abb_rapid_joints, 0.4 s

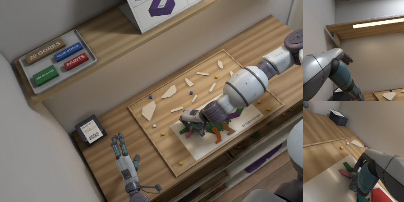R joints 84 41 -104 118 28 -67 85, 589 -46 22, 0 0 -100, 99 17 1, 3, tips 24 41 133, 27 73 136, 8 54 86. L joints 5 32 0 112 -69 11 125, 661 268 170, 74 -54 -40, -52 -9 -85, 119, tips 22 14 152, 30 -130 154, 6 -130 154. Torso joints 555. Base. Camera 26 432 1402, 50 -27 -83, -65 -74 -16
T_ROB_R: MoveAbsJ [84.0,41.1,-104.1,117.8,28.4,-66.6,85.0], vmax, fine, tool0;
T_ROB_R: g_MoveTo 2.8;
T_ROB_R: Set_thumb [23.9,40.6,133.3];
T_ROB_R: Set_index [26.7,73.3,135.6];
T_ROB_R: Set_middle [8.5,54.3,85.9];
T_ROB_L: MoveAbsJ [4.7,32.2,-0.1,112.1,-68.8,10.6,125.0], vmax, fine, tool0;
T_ROB_L: g_MoveTo 119.0;
T_ROB_L: Set_thumb [21.5,13.6,151.9];
T_ROB_L: Set_index [29.9,-129.6,153.6];
T_ROB_L: Set_middle [5.8,-130.2,154.5];
Set_torso [555.3];
Set_base [0.0,0.0,0.0];

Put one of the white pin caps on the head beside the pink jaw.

T_ROB_R: MoveAbsJ [84.0,41.1,-104.0,117.9,28.4,-66.7,85.0], vmax, fine, tool0;
T_ROB_R: g_MoveTo 5.7;
T_ROB_R: Set_thumb [23.8,38.5,133.4];
T_ROB_R: Set_index [26.7,75.8,135.1];
T_ROB_R: Set_middle [8.4,54.2,86.1];
T_ROB_L: Set_middle [5.8,-130.1,154.5];
